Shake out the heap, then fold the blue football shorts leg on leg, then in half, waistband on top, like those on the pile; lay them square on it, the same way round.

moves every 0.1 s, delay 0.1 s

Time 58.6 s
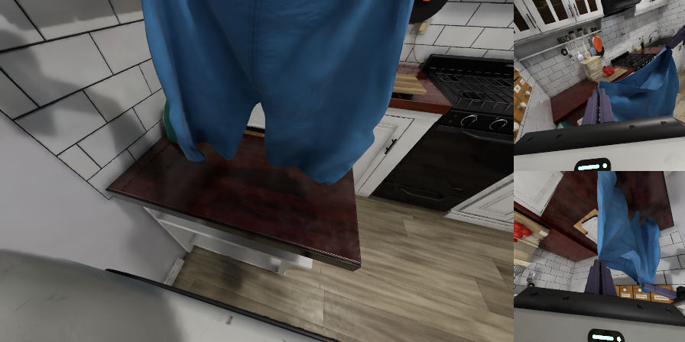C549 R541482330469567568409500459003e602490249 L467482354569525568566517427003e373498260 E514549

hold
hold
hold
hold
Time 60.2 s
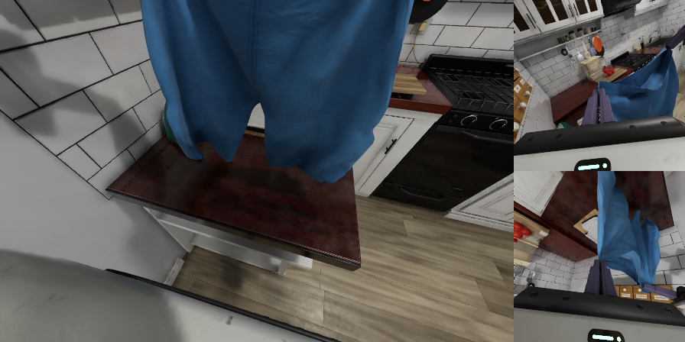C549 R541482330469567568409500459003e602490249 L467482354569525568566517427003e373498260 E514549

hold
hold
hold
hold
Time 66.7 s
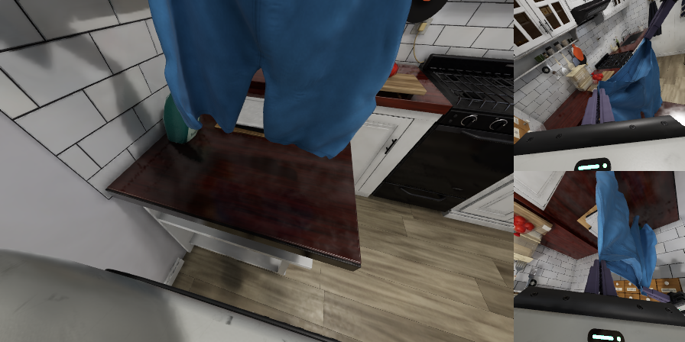C549 R546471341468567568409499458003e588489260 L470468369582530548539533414003e390493281 E514549

hold
hold
hold
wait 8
R500503494502503500500 L500504493505502504500
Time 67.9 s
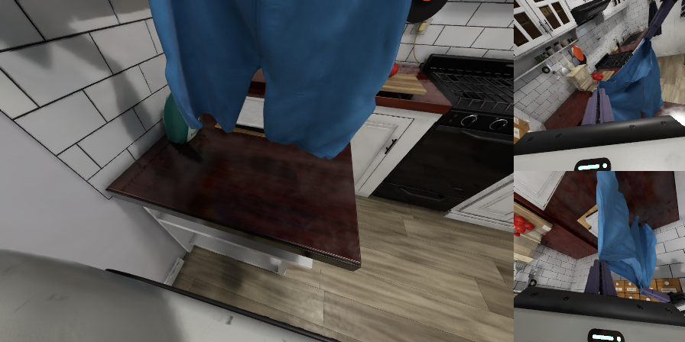C549 R546471341468567568409499458003e588489260 L470468369582530548539533414003e390493281 E514549

R500507489504505500500 L500508487511504507500
R501508486504506501500 L499509484513505508500
R501507486504506501500 L499509484513505508500
R501508487504505501500 L499510485513505508500
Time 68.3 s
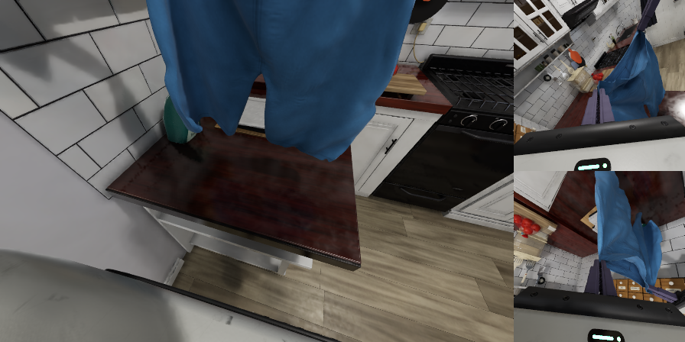C549 R546475336474562574406501466003e597494258 L470472362582531548528552419003e384497278 E514549

R501508486504505501500 L499510485512505508500
R501508486504506501500 L499510485512505508500
R501508486504506501500 L499510485513505508500
R501508487504506501500 L499509485513504508500
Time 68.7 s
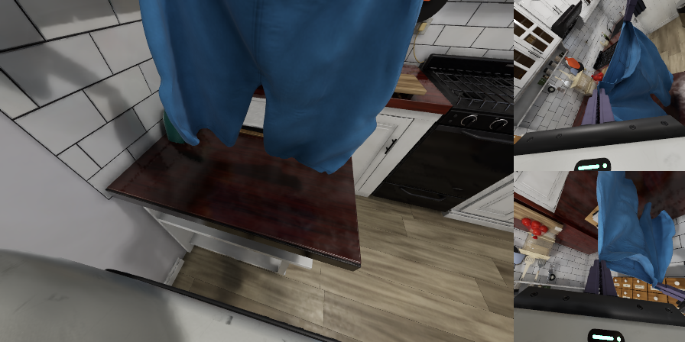C549 R546479330480556580403501474003e604498255 L470477356582531548516569429003e379501275 E514549

R502507487504506501500 L499509486512504508500
R502507486504506501500 L499510486512505508500
R501507486504506501500 L499510486513505508500
R501508487503506501500 L499510485513504508500
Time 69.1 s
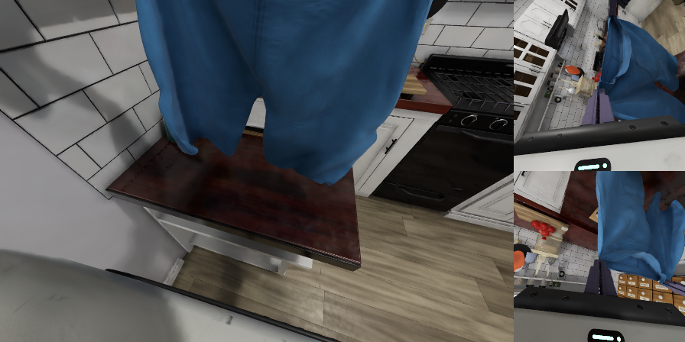C549 R546482324486550586401501483003e608500252 L470481349582531548502583444003e374506272 E514549

R502508486503506501500 L499510485513504508500
R502507486504506501500 L499509486513505508500
R502506487504506501500 L499508487511505508500
R502504492 L498505492507502505500
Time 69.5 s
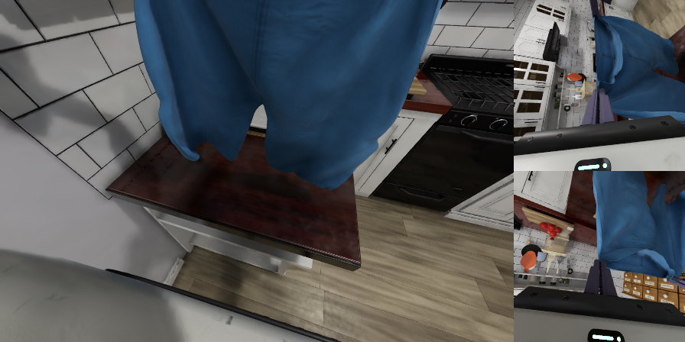C549 R546485318492544589400500491003e611501249 L470485343582531548489591460003e371511270 E514549

hold
R501500500500501500500
L499500501
hold
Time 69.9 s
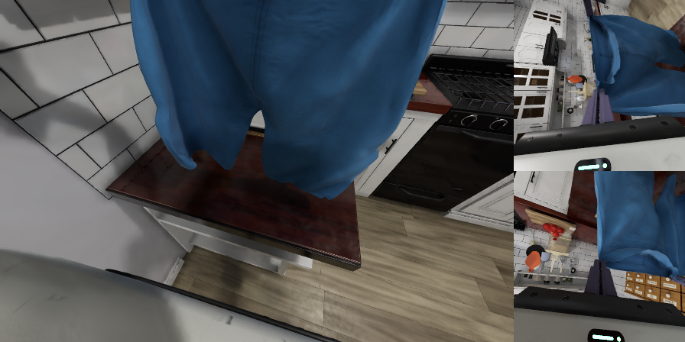C549 R547486318493544590400500493003e611501249 L470486342582531548488592463003e371511269 E514549

hold
R508477524 L506479525
R516456548 L513457550e537456529
R517458549 L515458551
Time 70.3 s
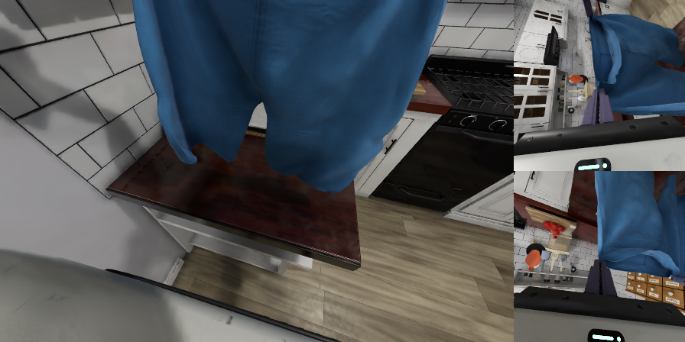C549 R550477328493545589400500492003e607498252 L473476352582531547487592462003e379502276 E514549

R511477527 L509478528
R500498497 L497499497
R490523467 L487525467
R485542450 L482543450
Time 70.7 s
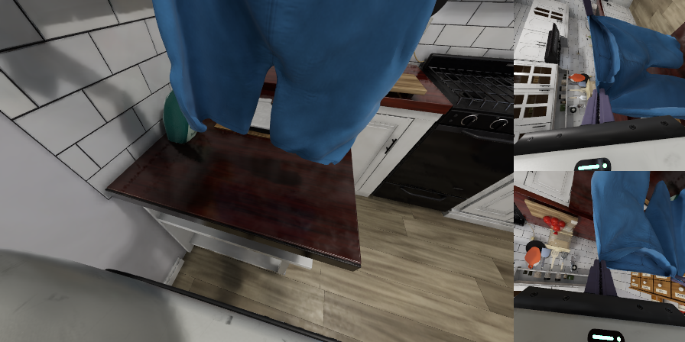C549 R550476328493543590400500493003e607498251 L473476353582531549488592463003e379502275 E514549

R488537459 L486537458
R496517481 L494517481
R505491512 L503492512
R513466539 L511467539
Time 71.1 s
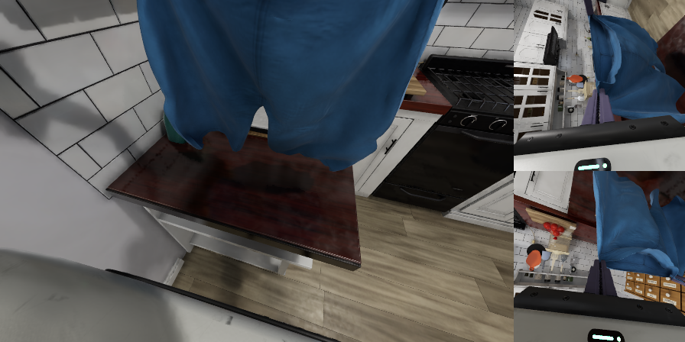C549 R547484320493544590400500493003e610501250 L470483345582531548488592463003e373509271 E514549

R517454551 L515456551e541457531
R513468535 L511470536
R505490510 L502491511
R494514479 L491515479
